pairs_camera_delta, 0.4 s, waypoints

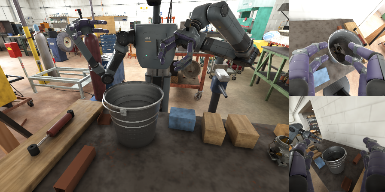R -290 -354 756, 52 46 -72, -85 37 -38, 151, tips 22 -87 176, 22 87 176, -22 87 176, -22 -87 176. L 108 -145 607, -57 81 -8, -77 -50 39, 59, tips 22 42 175, 22 -36 175, -22 -36 175, -22 36 175. Camera 558, -1 -88 -48

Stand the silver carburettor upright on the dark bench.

R: position x=+0 y=+0 z=+0 rotation rx=+0.0 ry=-0.1 rz=+0.0 | L: position x=-119 y=+60 z=+42 rotation rx=+16.3 ry=-6.5 rz=-18.9 grip=+11 thumb thumb_x=+0 thumb_y=+3 thumb_z=+1 index index_x=+0 index_y=-9 index_z=+1 middle middle_x=+0 middle_y=-9 middle_z=+1 ring ring_x=+0 ring_y=+9 ring_z=+1
